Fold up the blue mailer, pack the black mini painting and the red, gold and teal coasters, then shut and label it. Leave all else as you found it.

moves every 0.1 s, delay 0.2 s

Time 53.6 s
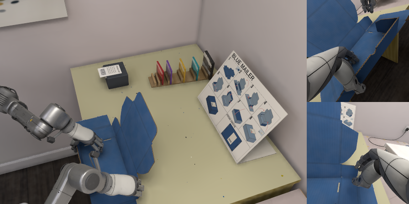C545 R481746391503594535600500491030t515527634i525574635m506574635r489574631e401726313 L430763439494600501400494505079t511497634i525401635m506401635r489400632e336731486

R509524505
R497528501 Lm501492502
R487525496500499500500
R482516493500497500500
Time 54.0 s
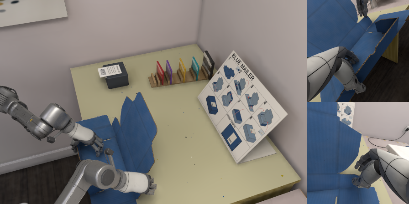C545 R488753394503594534599500490030t515527634i525574635m506574635r489574631e401727316 L430763439494600501400494505080t511497634i525401635m506401635r489400632e336731486

R478505490500494500500
R476496489500490500500 Lm500492501
R475492493500486500500e496493469
R475491498500482500500e502489471
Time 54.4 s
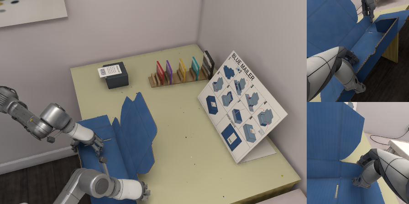C545 R480758391502594534600500496031t515527634i525574635m506574635r489574631e395729309 L430763439494600501400494505080t511497634i525401635m507401635r489400632e336731486

R478490506499481502500i500498500e509487479 Lt500499499
R481490513497482504500 Lm501493502
R487491522495486505500i500497500 Li500500501
R493493528493490504500 Lm501493503
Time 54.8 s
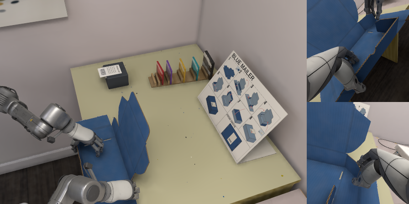C545 R471755390494594533599500517031t515527634i525575636m506574635r489574631e396725301 L430763439494600501400493505080t511497634i525401635m506400635r489400632e336731486

R495497531493494500500
R495502531494497495500
R495508528496499490500 Lt500500501m501493502
R495512524499500486500 Lt500501501
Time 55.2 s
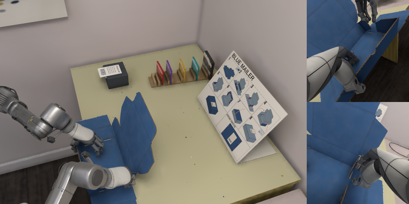C545 R467752400486596523595506532030t515527634i525573636m506574635r489574631e404722307 L430763439494600501400494505078t511496633i525402636m506401635r489400632e336731486

R498513520502500484500
R501513516503500486500i501501500e484512508 Li499499499
R503510512503500489500e489508506
R503508508503500493500i500501500 Lt500499500
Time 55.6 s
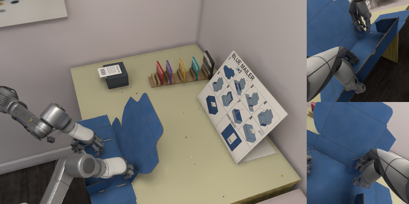C545 R467757411506598521594488532030t515527634i525572635m506574635r489574631e399728315 L430763439494600501400494505080t511498634i525402636m507400635r489400632e336731486

R502505504502500496500
Rm500500501 Li501500500
R500500501 Lt500499500
hold
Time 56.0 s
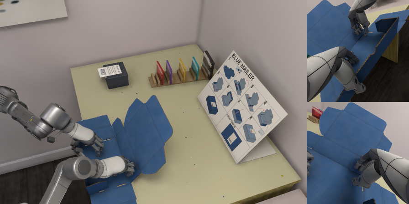C545 R468760414514596523592479532030t515527634i525573635m506573635r489574631e397729316 L430763439494600501400494505080t511497634i524401635m507401635r489400632e336731486

Lt500499500m500494502
Rm500501500
hold
Lm500494503
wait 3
R500499500 Lm501494502
R499498498499500502500
R499496495498500505500
R498491489498500510500
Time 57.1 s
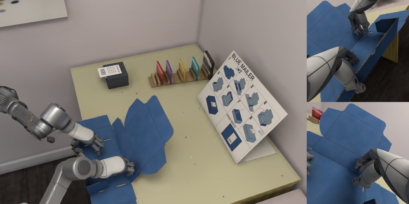C545 R468759414514596524592478532030t515527634i525573635m506574636r489574631e397729316 L430763439494600501400494505079t511497634i525401635m506401635r489400632e336731486

R498487483497500514500i500501500
R501486479497500516500
R504487476499500516500
R505489473502500513500
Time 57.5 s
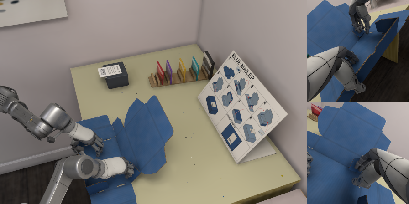C545 R466756409500598521594494532030t515527634i525573635m506574636r489574631e403725313 L430763439494600501400494505079t511497634i525401635m507401635r489400632e336731486

R504494470505501508500 Lm500495503
R504500470507505501500e487499471
R504504472507507497500e479505475
R504506479506508496500e478508485
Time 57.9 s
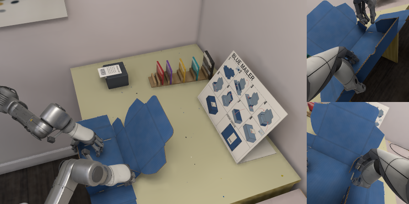C545 R467752399485596524595507532031t515527634i525574635m506574636r489574631e404722306 L430763439494600501400494505079t511497634i525401635m507401635r489400632e336731486

R505505487504508497500
R503503495
hold
R500500500
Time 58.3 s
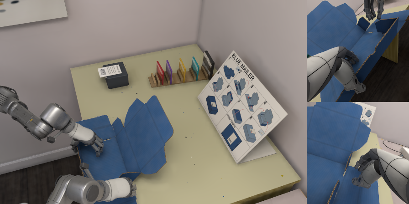C545 R470754390493594534598500521031t515527634i525574635m506574636r489574631e396724298 L430763439494600501400494505079t511497634i525401635m506401635r489400632e336731487

hold
R499500500500500499500t500499500i500501500m500501500r500502500 Lm500494502
R496499498500499497500t499496500i500505500m500505500r500505500
R493498495500498494500t499492500i500508500m500508500r500508500
R488495489500496490500t498490500i500510500m500510500r500510500
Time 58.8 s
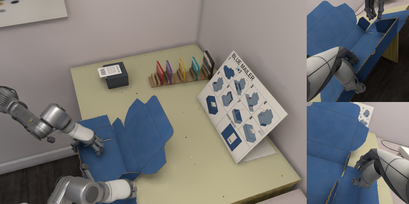C545 R470754390494594534598499521032t515527634i525574635m506575636r489575631e394725298 L430763439494600501400494505079t511497634i525401635m506401635r489400632e336731486

R482494485500494486500t498489500i500511500m500511500r500511500 Lm501494502
R478493483500492483500i500508500r500508500
R477494483500492482500t499495499
R477494482500491482500
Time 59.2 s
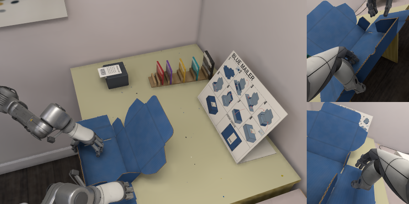C545 R464752385507594533595483527055t513515635i525586635m506587636r489587631e384726289 L430763439494600501400494505079t511497634i525401635m506401635r489400632e336731487

R478494482500491482500
R478494482500492481500
R478495482500492481500
R478496482500492482500
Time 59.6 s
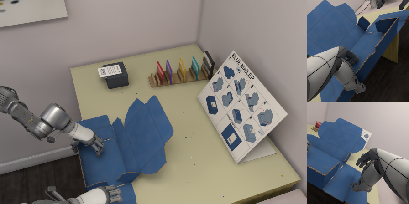C545 R456749377527590535583460538061t512512634i525589635m506589636r489590631e366726279 L430763439494600501400494505079t511497634i525401635m506401635r489400632e336731487

R481499482501492483500
R486511483502494484500
R492524485503496486500
R499536488504498489500
